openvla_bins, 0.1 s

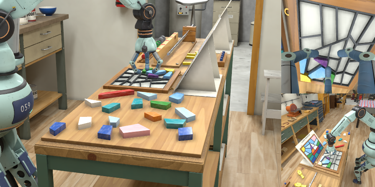R 26 -92 1836, 4 96 28, -83 -12 54, 53, tips 0 -35 136, 30 17 136, -30 17 136. Base. Camera 519, 0 -95 -30

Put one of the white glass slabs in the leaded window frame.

121 131 108 128 138 131 95 128 128 128 128 128 128 128 128 128 128 128 128
